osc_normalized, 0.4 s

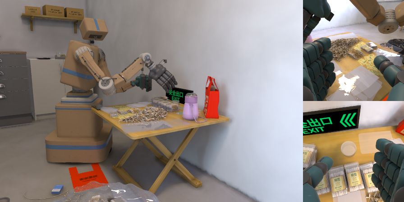R 736 -281 659, 62 25 -74, 37 -93 1, 88, tips 0 -58 180, 43 55 184, 14 55 184, -14 55 184, -43 55 184. L 533 -144 643, -8 -99 -9, -100 8 0, 87, tips 0 58 181, 43 -55 184, 14 -55 184, -14 -55 184, -43 -55 184. Camera 591 -1979 883, 2 98 -20, 100 -1 1

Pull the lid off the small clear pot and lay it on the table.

[0.075, 0.043, -0.056, -0.080, 0.124, 0.066, -0.13, 0.000, 0.000, 0.000, 0.000, 0.000, 0.000, 0.000, 0.000, 0.000, 0.000, 0.000, 0.000, 0.000, 0.000, 0.000, -0.003, 0.000, 0.000, 0.007, -0.013, 0.000, -0.13, 0.000, 0.000, 0.000, 0.000, 0.000, 0.000, 0.000, 0.000, 0.000, 0.000, 0.000, 0.000, 0.000, 0.000, 0.000]
